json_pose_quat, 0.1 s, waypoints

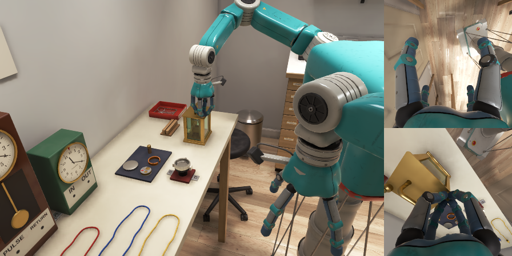R 454 -227 141, 1 0 -100, 29 96 0, 5, tips 0 -9 123, 9 0 122, 0 9 122, -10 0 123. L 299 340 234, 0 0 -100, 40 -91 0, 126, tips 0 73 123, 73 0 123, 0 -73 123, -73 0 123. Base. Camera 473 663 604, 2 -86 -51, -100 -1 -3
{"right": {"position": [0.454, -0.227, 0.141], "rotation": [0.003, 0.145, 0.989, 0.001], "gripper": 0.005, "thumb": [0.000, -0.009, 0.123], "index": [0.009, 0.000, 0.122], "middle": [0.000, 0.009, 0.122], "ring": [-0.010, 0.000, 0.123]}, "left": {"position": [0.299, 0.340, 0.234], "rotation": [0.000, -0.978, -0.206, 0.001], "gripper": 0.126, "thumb": [0.000, 0.073, 0.123], "index": [0.073, 0.000, 0.123], "middle": [0.000, -0.073, 0.123], "ring": [-0.073, 0.000, 0.123]}, "base": [0.000, 0.000, 0.000]}

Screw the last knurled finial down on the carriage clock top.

{"right": {"position": [0.455, -0.226, 0.142], "rotation": [0.002, 0.124, 0.992, 0.001], "gripper": 0.000, "thumb": [0.000, -0.008, 0.122], "index": [0.007, -0.001, 0.121], "middle": [0.000, 0.007, 0.121], "ring": [-0.008, -0.001, 0.122]}, "left": {"position": [0.299, 0.341, 0.234]}}
